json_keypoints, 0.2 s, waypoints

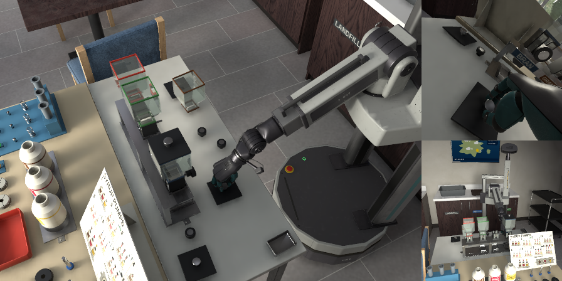R 618 176 37, 0 0 -100, 97 23 0, 19, tips 15 31 122, 24 65 123, 6 65 122, -8 30 74, -17 31 65. Base. Camera 777 912 1322, -9 -59 -80, -99 15 -1
{"arm": {"points": [618.8, 175.8, 157.0, 599.2, 171.5, 37.1, 637.4, 180.6, 37.0], "thumb": [14.9, 30.7, 121.6], "index": [24.2, 64.9, 123.1], "middle": [6.4, 65.0, 122.4], "ring": [-8.3, 30.4, 73.8], "little": [-16.6, 31.0, 64.7]}, "base": [0.0, 0.0, 0.000]}

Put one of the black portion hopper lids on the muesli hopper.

{"arm": {"points": [618.8, 175.9, 157.1, 606.6, 173.3, 37.1, 629.9, 178.9, 37.0], "thumb": [16.9, 48.7, 114.6], "index": [22.1, 52.9, 120.2], "middle": [6.2, 56.2, 119.3], "ring": [-8.3, 29.4, 69.8], "little": [-15.6, 30.0, 60.7]}, "base": [0.0, 0.1, 0.000]}
